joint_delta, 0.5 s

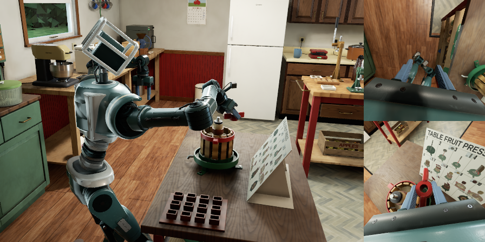R joints 121 66 -108 116 -110 63 -127, 537 -287 313, 71 3 -70, 5 -100 0, 37. L joints 120 69 -100 120 -71 100 -91, 361 290 281, 0 0 -100, 59 -80 0, 58. Torso joints 411. Base. Camera -458 -1369 799, 52 79 -34, 84 -54 2

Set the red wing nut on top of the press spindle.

R462391527500517443494465 L500501500501500499501500 B500500500
